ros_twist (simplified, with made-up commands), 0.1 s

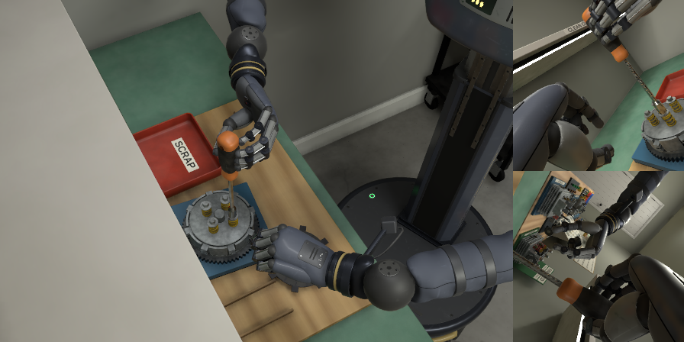R 552 -211 284, 100 7 -5, -7 100 -4, 27, tips 15 26 125, 21 68 125, 4 68 126, -12 68 122, -28 64 109. L 612 -91 181, 15 -60 -79, -19 76 -62, 13, tips 15 -27 124, 15 -66 125, 7 -43 74, -10 -40 66, -21 -39 60. Base. Camera 999 203 1117, -44 -36 -82, -63 78 0

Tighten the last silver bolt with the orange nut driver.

right_twist: {linear: {x: -0.002, y: 0.012, z: -0.006}, angular: {x: 0.00, y: 0.00, z: -0.52}}
right_gripper: {position: 0.011}
right_thumb: {thumb_x: 0.001, thumb_y: 0.012, thumb_z: -0.011}
right_index: {index_x: 0.004, index_y: -0.001, index_z: -0.010}
right_middle: {middle_x: 0.000, middle_y: 0.000, middle_z: 0.000}
right_ring: {ring_x: 0.000, ring_y: 0.000, ring_z: 0.000}
right_little: {little_x: 0.000, little_y: 0.000, little_z: 0.000}
left_twist: {linear: {x: 0.000, y: 0.000, z: 0.000}, angular: {x: 0.00, y: 0.00, z: 0.00}}
left_gripper: {position: 0.013}
left_thumb: {thumb_x: 0.000, thumb_y: 0.000, thumb_z: 0.000}
left_index: {index_x: 0.000, index_y: 0.000, index_z: 0.000}
left_middle: {middle_x: 0.000, middle_y: 0.000, middle_z: 0.000}
left_ring: {ring_x: 0.000, ring_y: 0.000, ring_z: 0.000}
left_little: {little_x: 0.000, little_y: 0.000, little_z: 0.000}
cmd_vel: {linear: {x: 0.000, y: 0.000}, angular: {z: 0.00}}
